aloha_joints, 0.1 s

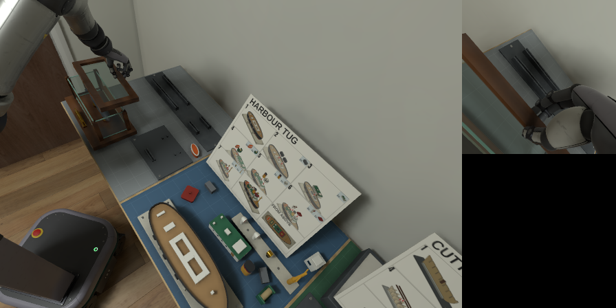R joints 141 27 18 109 97 45 -80, 501 -196 966, -16 13 -98, 76 -62 -20, 15, tips 12 33 105, 19 60 105, 5 60 105, -9 36 47. Torso joints 794. Base. Camera -156 -669 1565, 60 1 -80, 22 -96 15
[2.461, 0.471, 0.318, 1.910, 1.694, 0.785, -1.403, 0.19, 0.012, 0.033, 0.105, 0.019, 0.060, 0.105, 0.005, 0.060, 0.105, -0.009, 0.036, 0.047, 0.794, 0.000, 0.000, 0.000]

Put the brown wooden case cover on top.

[2.478, 0.441, 0.328, 2.020, 1.661, 0.771, -1.273, 0.00, 0.015, 0.055, 0.094, 0.019, 0.050, 0.103, 0.004, 0.049, 0.101, -0.009, 0.036, 0.046, 0.794, 0.000, 0.000, 0.000]
